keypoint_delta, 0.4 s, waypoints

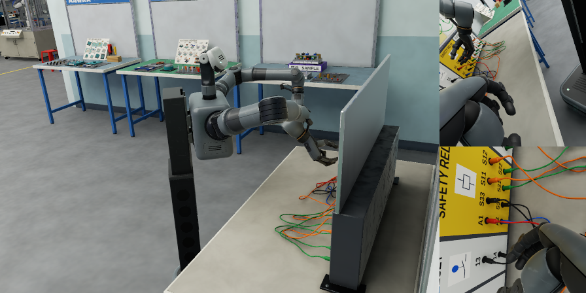R 445 717 1572, 96 24 16, -10 81 -57, 36, tips 17 20 124, 26 73 125, 6 73 125, -13 40 67. L 361 730 2078, 0 100 0, 16 0 99, 14, tips 17 -25 108, 26 -68 109, 6 -44 75, -13 -41 66. Base. Camera 921, -2 39 92, 100 6 0

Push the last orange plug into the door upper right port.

R500500500501496503500504497t500500500i500501500m500501500r500500500 L500500500501500505499500496t500500500i499500500m500500500r500500500 B500500478
